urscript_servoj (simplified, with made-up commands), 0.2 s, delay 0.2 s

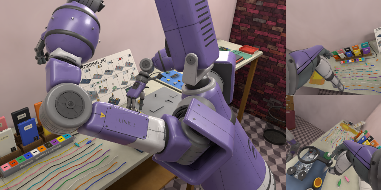R joints 104 84 -103 106 126 -53 -65, 375 -302 126, -10 10 -99, 36 93 5, 33, tips 15 23 124, 23 71 125, 6 71 125, -10 41 66. L joints 138 34 -63 98 -97 111 -120, 465 110 540, 0 0 -100, -100 0 0, 96, tips 15 12 123, 21 -106 124, 4 -106 125, -13 -107 122. Torso joints 463. Base. Camera -5 725 877, 28 -81 -52, -94 -34 3
right: servoj([1.8174, 1.4737, -1.7986, 1.8440, 2.1966, -0.9197, -1.1387])
right: rq_move(166)
right: set_thumb([0.015, 0.023, 0.124])
right: set_index([0.023, 0.071, 0.125])
right: set_middle([0.006, 0.071, 0.125])
right: set_ring([-0.010, 0.041, 0.066])
left: servoj([2.4084, 0.5945, -1.1024, 1.7077, -1.6909, 1.9404, -2.0881])
left: rq_move(0)
left: set_thumb([0.015, 0.012, 0.123])
left: set_index([0.021, -0.106, 0.124])
left: set_middle([0.004, -0.106, 0.125])
left: set_ring([-0.013, -0.107, 0.122])
set_torso([0.463])
set_base([0.000, 0.000, 0.0000])

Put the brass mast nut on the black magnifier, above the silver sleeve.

right: servoj([1.8231, 1.5129, -1.7401, 1.6927, 2.2065, -0.9312, -1.1052])
right: rq_move(157)
right: set_thumb([0.015, 0.021, 0.124])
right: set_index([0.023, 0.073, 0.125])
right: set_middle([0.006, 0.073, 0.125])
right: set_ring([-0.010, 0.041, 0.065])
